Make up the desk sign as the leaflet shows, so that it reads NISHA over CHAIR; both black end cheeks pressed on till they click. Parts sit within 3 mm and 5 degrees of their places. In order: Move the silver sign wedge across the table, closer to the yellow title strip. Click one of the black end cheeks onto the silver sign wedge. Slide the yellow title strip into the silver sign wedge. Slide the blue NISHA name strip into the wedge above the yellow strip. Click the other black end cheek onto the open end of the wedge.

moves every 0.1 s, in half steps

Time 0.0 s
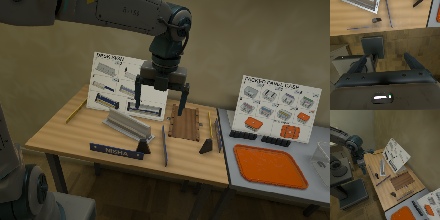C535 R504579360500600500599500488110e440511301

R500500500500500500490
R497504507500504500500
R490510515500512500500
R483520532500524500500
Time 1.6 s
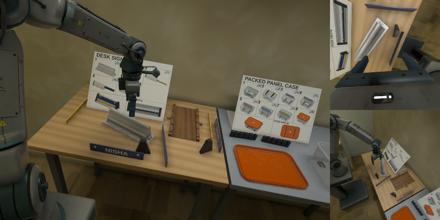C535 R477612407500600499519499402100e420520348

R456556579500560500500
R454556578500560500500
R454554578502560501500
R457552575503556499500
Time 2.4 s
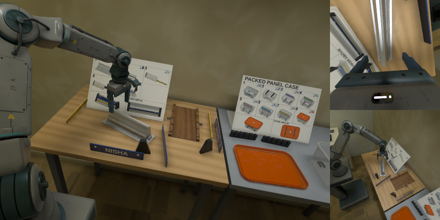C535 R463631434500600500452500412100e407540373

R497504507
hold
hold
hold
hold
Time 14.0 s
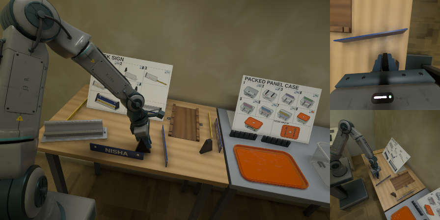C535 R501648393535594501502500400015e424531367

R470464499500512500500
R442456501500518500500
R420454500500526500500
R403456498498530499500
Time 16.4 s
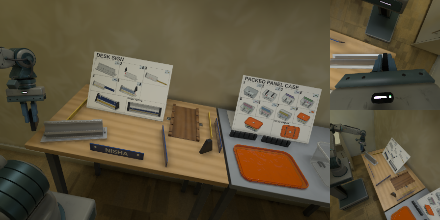C535 R386633394510594467404501473015e350557332

R495568520501518503500e489542537
R504544511502510501500
R505524504
R501510503
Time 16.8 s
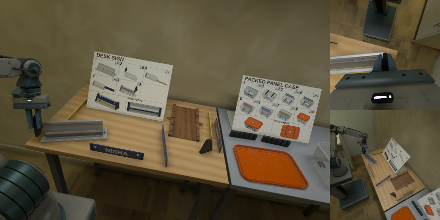C535 R387641396508594467402500479015e348563337

hold
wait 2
R504500500
R508502502502502501500
R512506503
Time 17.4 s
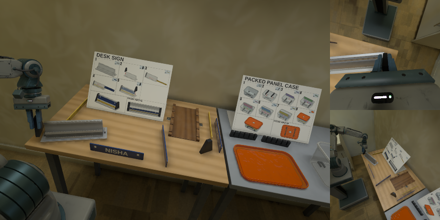C535 R387641396507594467402500479015e348564337

R513508504
R513512504502500501500
R512514503
R506516501
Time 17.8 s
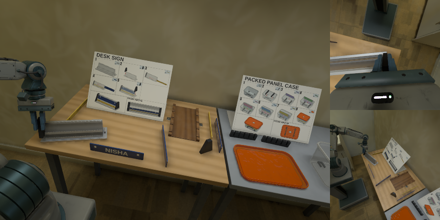C535 R390643397507594468402500480015e349564339

R503518499
R500520500
R500518500
R500518500
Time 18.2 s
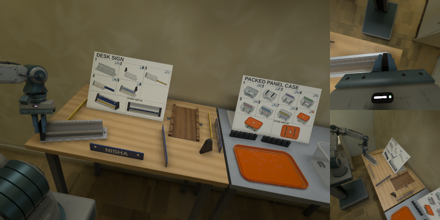C535 R390647397507595468402500480015e348566340

R500520500
R500522500
R500524500
R500526500
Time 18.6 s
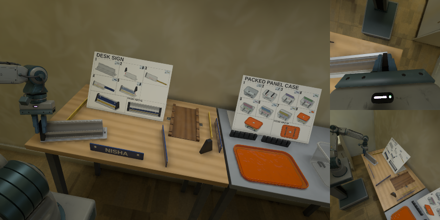C535 R390648397507595469402500480015e348566340

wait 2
R500522500
R500516500
R500508500500500500500
R501500498
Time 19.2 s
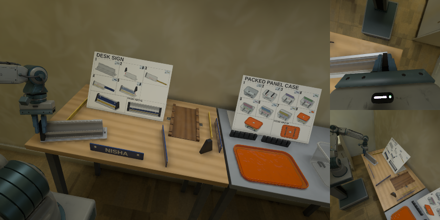C535 R390648397507595469402500480015e348566340

R501498498
hold
R500496500
hold
hold
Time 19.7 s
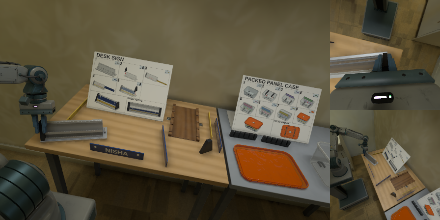C535 R390647397507595469402500480015e349565340

R500498500500500500521
hold
hold
hold
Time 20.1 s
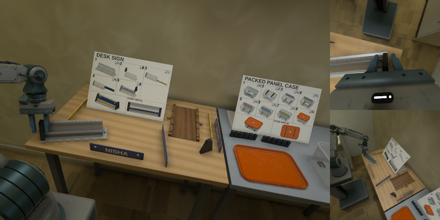C535 R390647397507595469402500480036e349565340

hold
hold
R503500499
R503500499500498500500
R503500499498496499500
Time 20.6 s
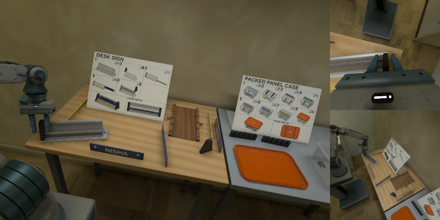C535 R390647397507595469402500480036e349565340

R501500498
R501500498
R501500498499498502500
R501500498500498500464
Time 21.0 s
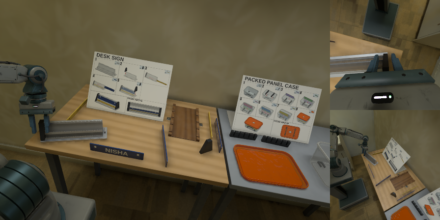C535 R390647396507594468402500478036e349565340

R500500500500500500500
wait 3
R500500500
R500504500
R500508500e495510502
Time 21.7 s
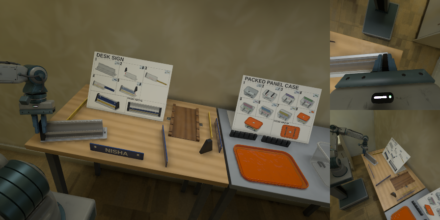C535 R390647397507594468402500478015e349565340

R500512500
R500518500
R500524500
R500526500
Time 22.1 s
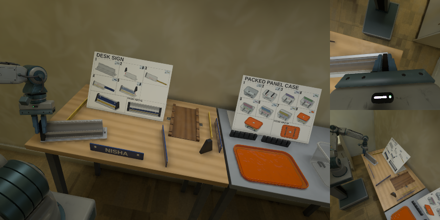C535 R390647396508595468402501478015e348566340

R500528500
R500530500
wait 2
R500524500
R500518500
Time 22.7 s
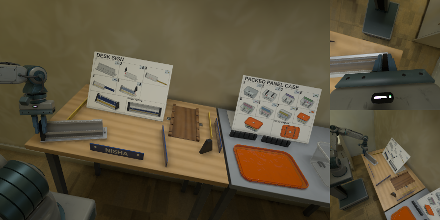C535 R390647396508595468402500478015e348566340

R500510500
R501502498500500500500
R501500498
R500498500
